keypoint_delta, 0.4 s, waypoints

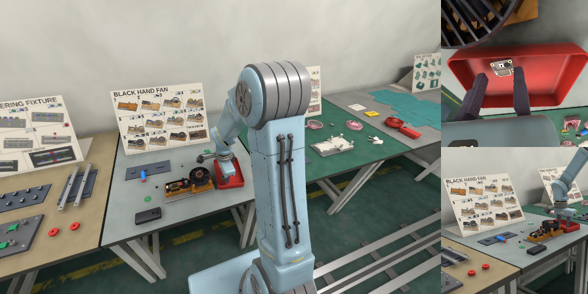R 12 556 475, 0 100 0, -32 0 95, 40. Base. Camera 584, 0 66 75, 100 0 0

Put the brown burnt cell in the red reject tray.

R467443488523500498479500502 B500500500
